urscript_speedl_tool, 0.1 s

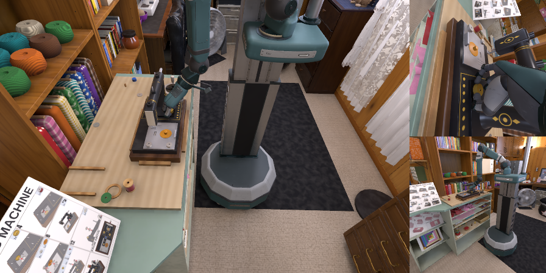R -132 652 709, -27 94 22, -66 -1 -75, 9, tips 11 30 108, 26 63 108, 6 45 69. Base. Camera 1606, 2 75 66, 100 -2 0

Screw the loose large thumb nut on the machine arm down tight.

speedl(in_tool([0.000, 0.000, 0.000, 0.00, 0.00, 0.00]), a=5)
rq_move(222)
set_thumb([-0.010, -0.011, -0.001])
set_index([0.011, 0.022, 0.000])
set_middle([0.000, 0.000, 0.000])
set_base([-0.002, 0.000, -0.01])
